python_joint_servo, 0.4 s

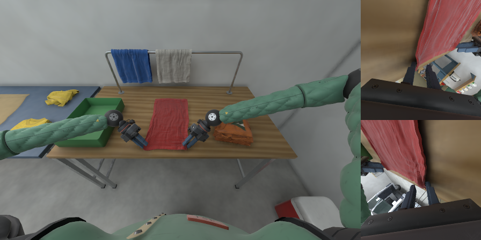R joints 95 45 -125 124 -52 32 34, 504 -35 29, -35 66 -67, 1 -71 -70, 26. L joints 56 68 -78 124 -65 61 31, 504 205 29, -34 -67 -66, 0 -71 71, 26. Torso joints 650. Base. Head 0 46. Camera 142 2 610, 69 0 -72, 0 -100 0
right.servo_j([1.663, 0.779, -2.187, 2.171, -0.905, 0.552, 0.589])
right.gripper.move(0.026)
left.servo_j([0.969, 1.189, -1.370, 2.165, -1.129, 1.072, 0.549])
left.gripper.move(0.026)
torso.move(0.650)
base.move(0.000, 0.000, 0.000)
head.move(0.000, 0.803)

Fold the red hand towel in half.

right.servo_j([1.667, 0.829, -2.184, 2.179, -0.899, 0.590, 0.561])
left.servo_j([0.973, 1.226, -1.365, 2.158, -1.096, 1.092, 0.507])
